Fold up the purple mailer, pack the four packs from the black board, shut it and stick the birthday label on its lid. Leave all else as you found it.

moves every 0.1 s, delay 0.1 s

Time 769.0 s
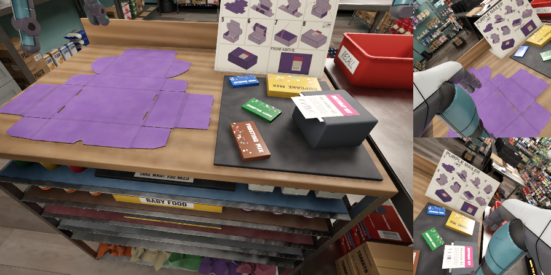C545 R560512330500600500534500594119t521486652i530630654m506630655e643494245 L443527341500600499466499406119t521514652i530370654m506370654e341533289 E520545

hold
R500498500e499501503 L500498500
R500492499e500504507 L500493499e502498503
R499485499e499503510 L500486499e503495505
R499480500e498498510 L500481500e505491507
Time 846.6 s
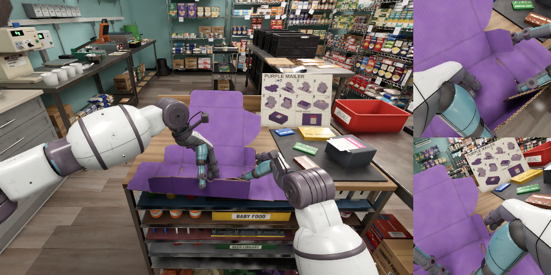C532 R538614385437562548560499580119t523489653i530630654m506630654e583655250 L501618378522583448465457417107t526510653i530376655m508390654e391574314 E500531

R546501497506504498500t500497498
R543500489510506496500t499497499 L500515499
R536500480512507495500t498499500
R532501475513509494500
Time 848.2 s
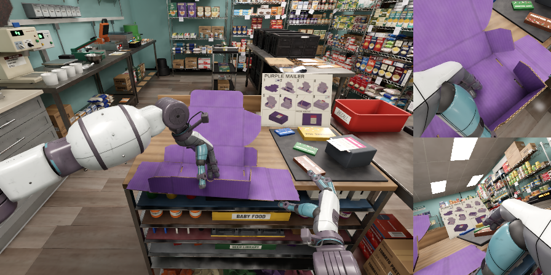C532 R577623373471535589575450544119t521486652i530630654m506630654e576663208 L501618378522583448465457417107t526510653i530376655m508390654e391574313 E500531

R498473507496495503500
R496475510493491504500
R492477511492489505500t501502501
R489478512491489506500t502502501
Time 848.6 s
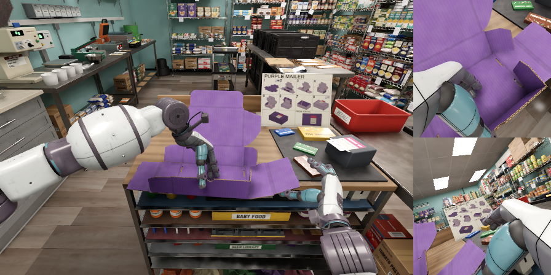C532 R575612375462539584572456553119t520485651i530630654m506630654e597657217 L501618378522583448465457417107t526510653i530376655m507390654e390574314 E500531

R484480514491488506500
R481482516491488506500t503503501
R479486518491489506500
R476488518491489506500e527477537
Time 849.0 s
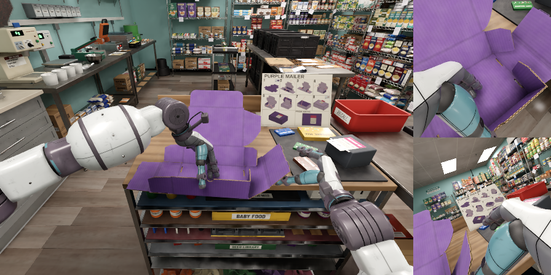C532 R567603380445544571565470570119t521487652i530630654m506630654e613647232 L501618378522583449465458417107t526510653i530376655m507390654e390574314 E500531

R473491518491488505500e522478536
R472494518491488505500t503499500e514481535
R470498517491489506500e507485533
R474500515493491506500e503489527
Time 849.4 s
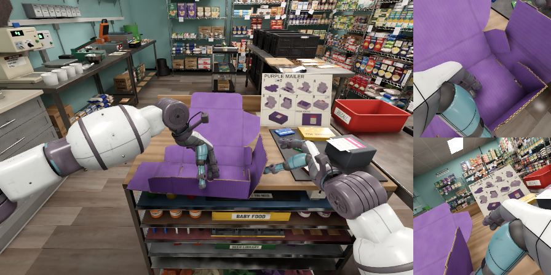C532 R554599386430547554554485583119t522487652i530630654m506630654e620639247 L501618378522583448465457417107t526510653i530376655m507390654e390574314 E500531

R486501509496495503500e500494514
R496501504t501500499e500498504
hold
hold
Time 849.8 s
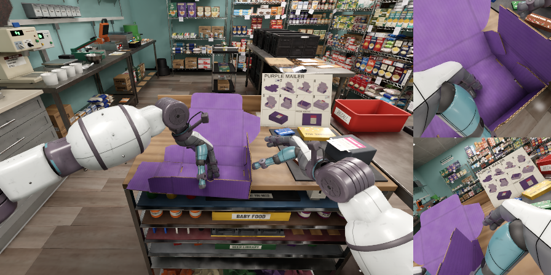C532 R549599388425547547549491587119t523487652i530630654m506630654e620637251 L501618378522583448465457417107t526510653i530376655m508390654e390574314 E500531

Rt501500500
Rt501501500
R499503504t502502500
Rt501503501
Rt501504501
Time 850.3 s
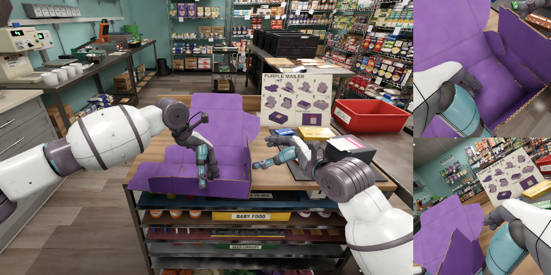C532 R549599388425547547549491587119t523488651i530630654m506630654e620637251 L501618378522583448465457417107t526510653i530376655m508390654e390574314 E500531

Rt500504501
hold
Rt499501500
hold
R500503503
hold
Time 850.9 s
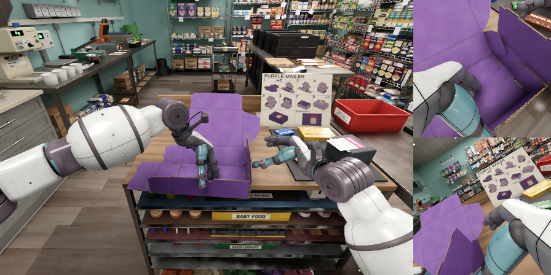C532 R549599388425547547549491587118t523492652i530630654m506630654e620637251 L501618378522583448465457417107t526510653i530376655m508390654e390574314 E500531

hold
hold
hold
Rt499500500
hold
hold
hold
hold
hold
hold
hold
hold
hold
hold
hold
Rt501500500
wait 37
Rt501500500
hold
hold
hold
hold
hold
hold
R500506505493501504500
R500510507487501508500
R500511509483501508500
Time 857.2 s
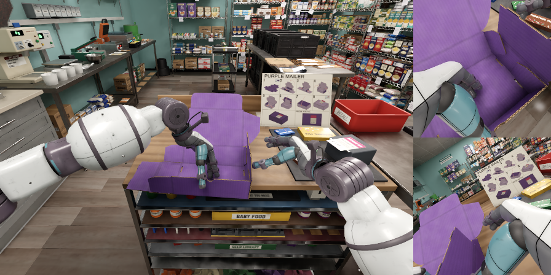C532 R549600389423547545550499587118t522492652i530630654m506630654e619637254 L501618378522583448465457417107t526510653i530376655m508390654e390574314 E500531

R501511511482501506500
R502510512482501505500
R502510513481499504500t501500500
R500510519483496504500
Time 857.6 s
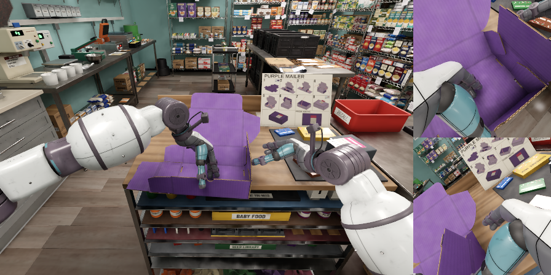C532 R549604392419548533549526583118t522492652i530630654m506630654e618633263 L501618378522583448465457417107t526510653i530376655m508390654e391574314 E500531

R499510526486494505500
R498510532488492507500
R497510535490491508500
R496511537491491508500
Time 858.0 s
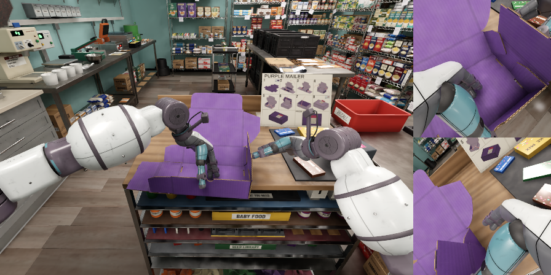C532 R548607402412545514536547580118t522491652i530630654m506630654e613627277 L501618378522583448465457417107t526510653i530376655m508390654e390574314 E500531

R496511535491491509500
R493507523494489510500
R491504509497487510500
R490503503498486509500
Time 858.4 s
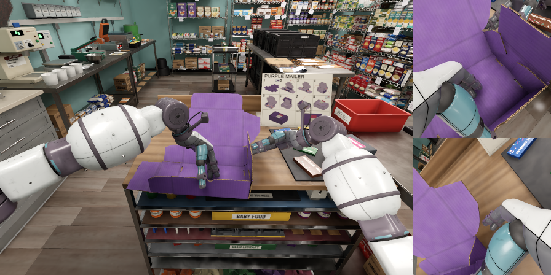C532 R545609412405532493514559579118t523491652i530630654m506630654e606622289 L501618378522583448465457417107t526510653i530376655m508390654e391574313 E500531

R489503503498486509500
R489503500499488508500
R490503493500490506500
R493499482502494503500
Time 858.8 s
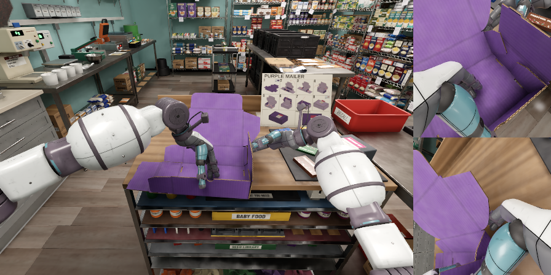C532 R541609410405519474491561579118t523492652i530630654m506630654e600620294 L501618378522583448465457417107t526510653i530376655m508390654e391574313 E500531

R496497473503498500500
R497496468504500498500t499500500i499500500
R496496470503501498500
R494497482499506497500
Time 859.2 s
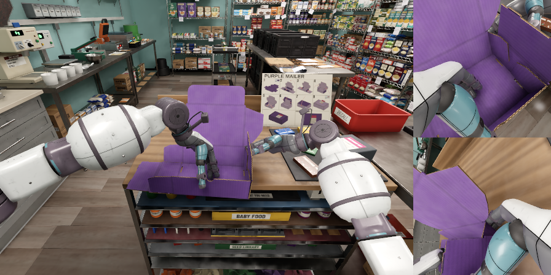C532 R539607398406521472489557582119t523492652i530630653m506633654e605627284 L501618378522583448465457417106t526510653i530376655m508390654e390574314 E500531

R491498494495512495500m499496501
R489500498496514493500m499493502
R488502498500513492500m498491502
R488504497504512491500t502500500m498489502
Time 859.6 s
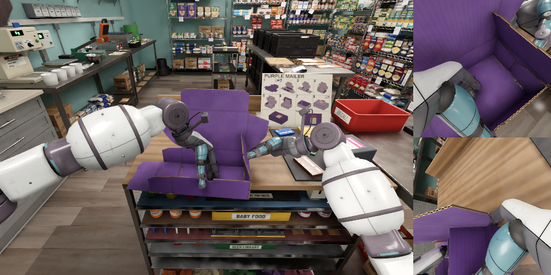C532 R535606394405529488508558581119t521491652i529630654m507637653e608629278 L501618378522583448465457417107t525510653i530376655m508391654e390574313 E500531

R487505496507512490500m498489502
R488508496510510491500t502500500m498488502
R490509496512508492500m498488502
R490511495513506493500i501499500m498489501
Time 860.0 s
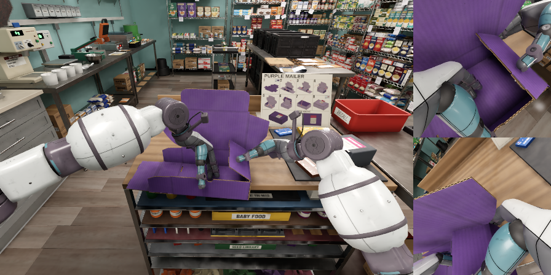C532 R532608393409542508527544585119t523491651i529631653m506632654e609633272 L501618378522583448465457417106t525510653i530376655m508391654e390574313 E500531

R491511496513506493500m498490501
R497510500509510493500i501498501
R502508504503513493500t498501500i501498501
R505506505498515492500m499497500 Lt498495501
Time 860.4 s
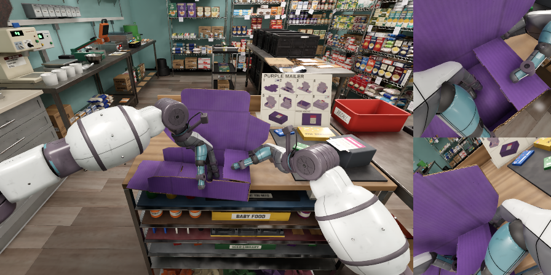C532 R532611393416547525541527587118t524489651i530629654m506625655e607638266 L501618378522583449464458417105t524510653i530377656m508392654e390574313 E500531

R507504504496515491500t497503500m499499500 Lt498496501
R506503500496513491500m499500500
R504502495496508491500i499501500m500503500
R502502492497503493500t496502501m501505500e505495504
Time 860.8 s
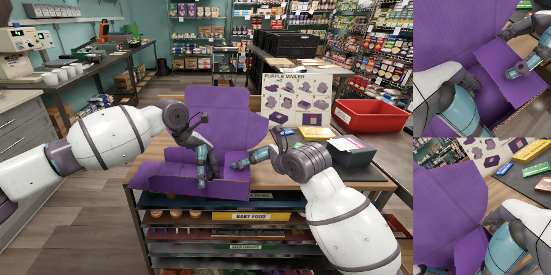C532 R535611393428558538560525576116t525490651i531629654m504625655e605638268 L501618378522582447464457417106t524511653i530376655m508392654e391574314 E500531

R500502490498500495500t494507503i500496501m501499500e507496500
R499504492498500496500t494503500i500499500m501500499e504497500
R499504496497501497500t493505501i500498500m500497499 L500513500498500500500
R499504498497502497500t493502500i500502499 L501503498502495499500
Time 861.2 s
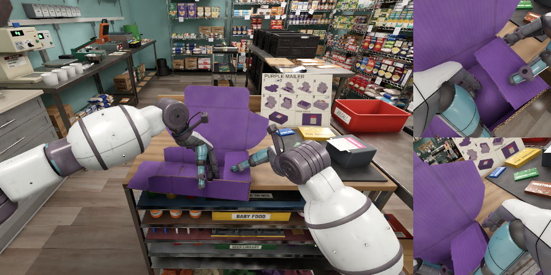C532 R535611388432564537563524574108t524496653i530622656m506626655e606637269 L501618378522582448464457417106t524510653i530376655m508392654e391574314 E500531

R499503498497501497500t495501501i500505498m500499500 L503491495507491499500
R499502497497501497500t498498500i500504498m500497500 L506480494507491498500t499490501i500505500m498490499
R499502495497502497500t499499499i500503498m500495500 L509472495505494498500i500502500m499500499e494486500
R499502495497502497500t500501499i500503498m500495500 L512472496503497499500t500498500i500498499m500502499
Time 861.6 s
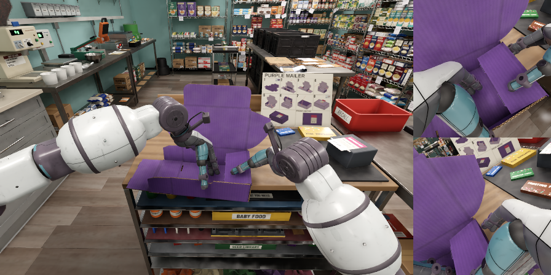C532 R535612385435567536566525571106t522495654i529619657m505623654e606636269 L503612375529586458473465410102t522502655i530381657m506378655e386571311 E500531

R498501497497502498500t500503500i500503498m500496500 L515479498t500506499i500493498m500497500
R498502498497503498500t499504500i500500498m500496500 L519496499t500512498i500488497m500492500
R498502498497503498500t499505501i500508498m500499500 L520509501t500511498i500488497m500492500
R498502497497502498500t499507501i501504499m500499500 L514511501i501488496
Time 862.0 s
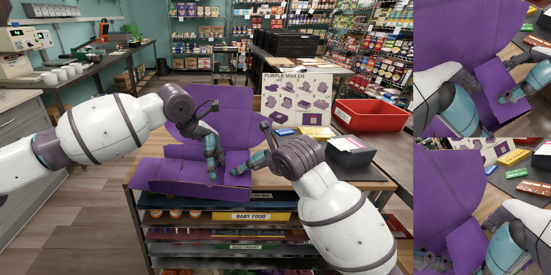C532 R534612384439571535569526567100t522498653i529621656m506618654e604636272 L510606374530587460475467409114t521509653i528378656m506373655e391570314 E500531

R498501496497502499500t500507501i501499501m500498501 L506506501i502491497
R500498498495500505500m500498500 L502503500i503493498
R503496501493498511500t499503500 L501502500i503494498
R505496503492497515500 L502502501
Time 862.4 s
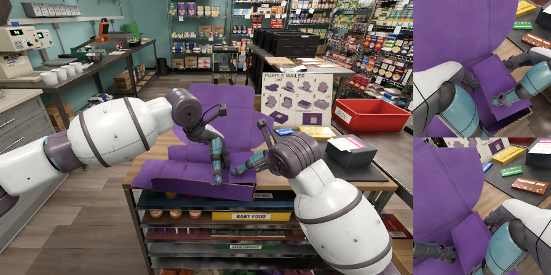C532 R535611383437570532569534564097t522505654i529628654m506616655e603636273 L512608375530587460475466409119t521513652i528369653m506370654e392571314 E500531

R506497504491496515500 L503503501
R505497504491496514500e497499504 L503503501i504496499
R503498503493497511500i500495501
hold
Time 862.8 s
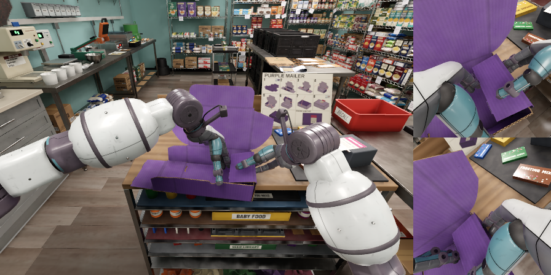C532 R537609384422559522558554560095t522506654i530627655m506616654e601636274 L513609375530587460476466409119t521513652i528370653m506370654e392571315 E500531

Li505496499
R500500500500500500500t500502500i500495501m500498500 L500500500500500500500
Rt500503500
Rt500504500i500496501m500498500 Li504498499
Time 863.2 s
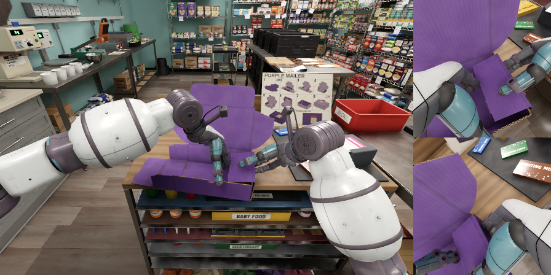C532 R538609384422559521558556559091t522507654i529622656m506615654e601636274 L512609375530587460477466409119t521513652i530369653m506370654e392571314 E500531

Rt500505500i500495500m500498500
Rt500505500i500494500m500497500
Rt500501500i501496500m500498500
Rt500497499i501499499m500500501
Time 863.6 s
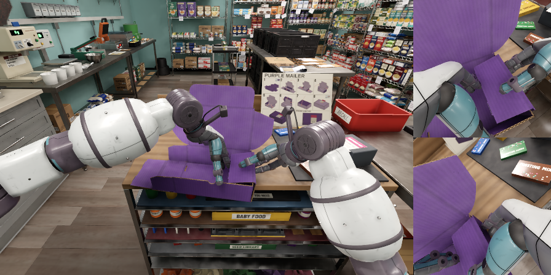C532 R538609384422559521558556559083t522512654i529619656m506612654e601636274 L512609375530587460477466409119t521513652i530374655m506370654e392571314 E500531

Rt500497500i501500499m500501500 Li503492497
Ri501500499 Li503491497
Ri501500499
Ri501499499 Li503491497
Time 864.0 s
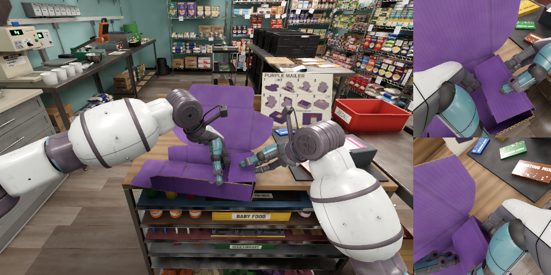C532 R538609384422559521558556559086t522509654i529620656m506612654e601636274 L512609375530587460477466409119t521513652i530371654m506370654e392571314 E500531

Rt500501500i501498499m500499500
Rt500502500i501497500 Li503496499
Rt500503500i500494500m500498500 Li502498499
Rt500505500i500491501m500497500
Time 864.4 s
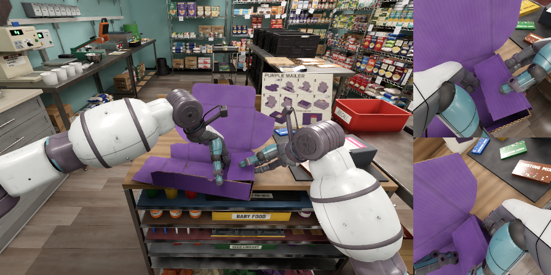C532 R538609384422559521558556559087t522510654i530623655m506612654e601636274 L512609375530587460477466409119t521513652i531367652m506370654e392571314 E500531

Rt500506500i500490501m500497500 Li502499500
Rt500506499i500489501m500497500 Li502499500
R498500501500499503500t500507499i501488501m500496500 L502501500i502500500
R499501501499499507500t500507499i501487501m500494500 L504501500500503499500i502500500
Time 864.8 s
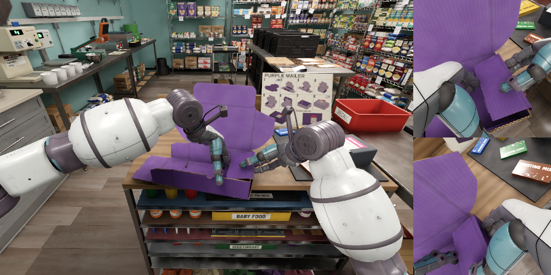C532 R538609384422558521558556559076t522518654i529619655m506608654e601636274 L512609375530587460477466409119t521514652i530368653m506370654e392571314 E500531

R500501502499499509500t500508499i501486500m500493499 L505502500
R499500502500500509500t500508499i500485500m500493499
R499500501500500508500t500510498i500484500m500493499 L503501500i504498499
R499501500500500508500t500510499i500484500m500493500 L502502500
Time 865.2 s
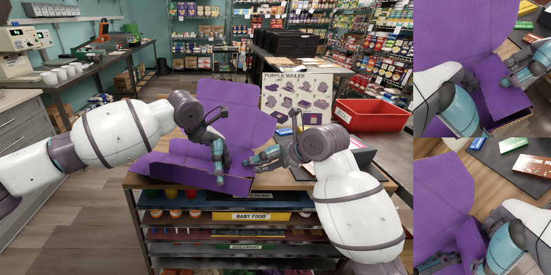C532 R539609384416550521552563558060t522526652i529612654m506600654e599638272 L513609375530586460476466409119t521514652i529371653m506370654e393571315 E500531

R500501501500501508500t500510499i500484500m500493500 L503502500i504497499
R500501501500501508500t500505500i501488500 L503502500i504497499
R500501501500500508500t499498500i501493500m500499500 L503501501
R499501501499500509500t499494500i500497500 L503502500i504499500
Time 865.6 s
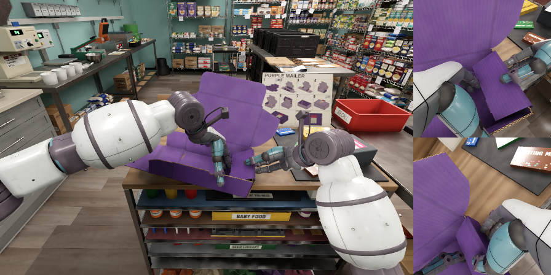C532 R540609385412541523547568556047t523532652i530604655m506595654e597641269 L514610375530586460476466409119t521514652i529371653m506370654e393572315 E500531

R499501502499500509500t499499500i500493500m500497500 L505504500i504500500
R499501502498500509500 L509507499i504503501
R499502502498500509500t500504500i500492500m500496501 L514508498i505505502
R498502502497499510500t500505500 L517507497i506505502
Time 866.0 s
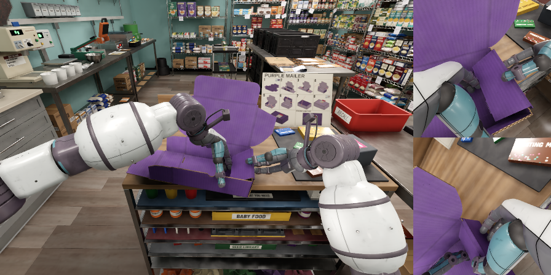C532 R541609386408532524539575554049t522529652i530601655m506594653e594643268 L515613376530587460477466409119t521514652i528373654m506371654e395573315 E500531

R496502501498499509500t500506499i500494499m500496500 L518504497i507505502m500498500
R497501501t500508499i500495500m500495500 L516502498i505505501
Rt499505499 L515502498
R495500501500499501500t499501500i500501500 L515502498i502502501
